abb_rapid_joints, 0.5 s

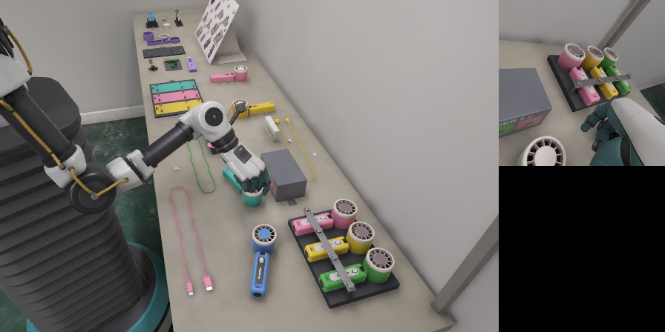R joints 8 17 99 -17 -91 73, 439 -421 91, 9 3 -100, 29 -96 0, 44, tips 15 6 125, 15 86 125, 6 43 73, -10 40 65, -21 39 59. Torso joints 410. Base. Camera 20 -916 729, 48 58 -66, 78 -63 1
MoveAbsJ [8.5,17.5,98.5,-16.6,-90.8,72.5], vmax, fine, tool0;
g_MoveTo 44.0;
Set_thumb [15.0,5.9,124.6];
Set_index [15.3,86.3,125.4];
Set_middle [6.5,43.5,73.5];
Set_ring [-9.7,40.0,65.3];
Set_little [-21.4,39.2,59.3];
Set_torso [410.3];
Set_base [0.0,0.0,0.0];

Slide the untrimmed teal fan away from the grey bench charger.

MoveAbsJ [10.0,13.0,91.1,-19.5,-81.5,68.9], vmax, fine, tool0;
g_MoveTo 49.1;
Set_thumb [14.9,2.8,124.0];
Set_index [15.3,90.9,124.8];
Set_middle [6.4,43.5,74.8];
Set_ring [-10.6,40.0,65.8];
Set_little [-21.4,39.1,59.2];
